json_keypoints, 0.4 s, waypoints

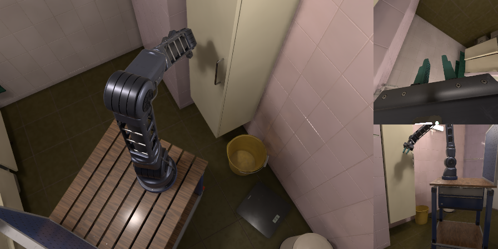R 632 123 1157, 17 64 -75, -94 -13 -33, 28. Camera -103 -429 2316, 34 21 -92, 46 -89 -3
{"arm": {"points": [611.5, 46.2, 1247.2, 655.1, 126.1, 1165.2, 609.7, 119.9, 1149.4]}}

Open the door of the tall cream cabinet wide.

{"arm": {"points": [623.3, -13.6, 1194.9, 693.3, 40.3, 1110.3, 656.5, 24.0, 1083.3]}}
